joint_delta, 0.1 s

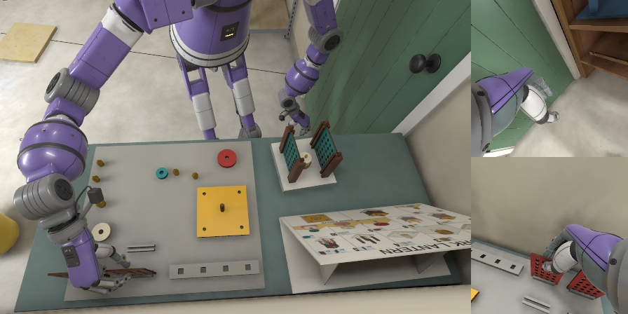R joints 34 56 8 84 67 -59 19, 536 -480 940, 21 38 -90, 92 -38 5, 10, tips 15 34 125, 24 59 126, 6 59 126, -10 40 66. L joints 31 35 -96 62 -17 -55 158, 168 302 471, -5 -6 -100, -64 -77 8, 40, tips 15 -19 124, 21 -74 125, 4 -74 125, -12 -75 122. Torso joints 450. Base. Camera 682 -299 1572, -41 22 -89, 43 90 2

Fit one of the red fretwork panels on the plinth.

R500500500500500500500490t500505500i500494500m500494500r500500500 L500500500500500500500501t500500500m500500500r500500500 B500500500
